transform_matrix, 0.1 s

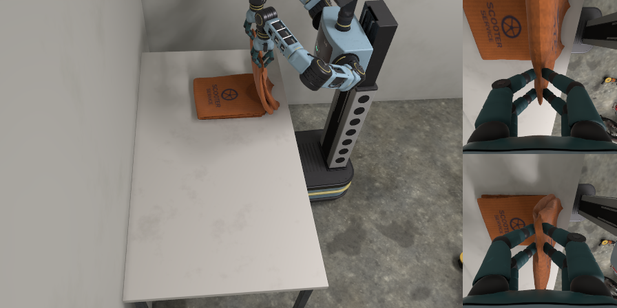R 422 -92 312, -1 0 -100, -100 0 1, 2, tips 17 -10 130, 19 8 131, -19 9 131, -19 -9 131. L 423 99 312, 0 0 -100, -100 1 0, 2, tips 20 8 131, 19 -10 131, -19 -9 131, -19 9 132. Base. Camera 770 1465 1492, -10 -60 -79, -99 13 3
right matrix: -0.005 -1.000 -0.006 0.422 -1.000 0.005 -0.002 -0.092 0.002 0.006 -1.000 0.312; gripper: 0.002; thumb: 0.017 -0.010 0.130; index: 0.019 0.008 0.131; middle: -0.019 0.009 0.131; ring: -0.019 -0.009 0.131
left matrix: -0.005 -1.000 -0.004 0.423 -1.000 0.005 0.004 0.099 -0.004 0.004 -1.000 0.312; gripper: 0.002; thumb: 0.020 0.008 0.131; index: 0.019 -0.010 0.131; middle: -0.019 -0.009 0.131; ring: -0.019 0.009 0.132
base: 0.000 0.000 0.000

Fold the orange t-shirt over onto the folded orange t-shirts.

right matrix: -0.007 -1.000 0.000 0.441 -1.000 0.007 0.000 -0.093 0.000 0.000 -1.000 0.298; gripper: 0.000; thumb: 0.019 0.017 0.114; index: 0.019 -0.032 0.100; middle: -0.019 -0.029 0.102; ring: -0.019 0.030 0.101
left matrix: -0.007 -1.000 0.000 0.442 -1.000 0.007 0.004 0.097 -0.004 0.000 -1.000 0.298; gripper: 0.000; thumb: 0.019 -0.020 0.113; index: 0.019 0.031 0.100; middle: -0.019 0.029 0.101; ring: -0.019 -0.030 0.101
